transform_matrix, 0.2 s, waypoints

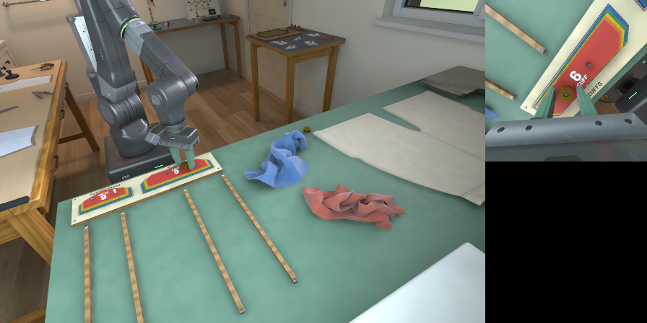R 406 132 823, 0 0 -100, -73 -68 0, 36. Base. Camera 1059 56 1302, -73 30 -61, 43 90 -8
matrix: 0.685 -0.729 0.001 0.406 -0.729 -0.685 -0.001 0.132 0.001 0.000 -1.000 0.823; gripper: 0.036
base: 0.000 0.000 0.000

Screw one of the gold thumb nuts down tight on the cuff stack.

matrix: 0.681 -0.732 0.002 0.406 -0.732 -0.681 0.000 0.132 0.001 -0.001 -1.000 0.822; gripper: 0.017
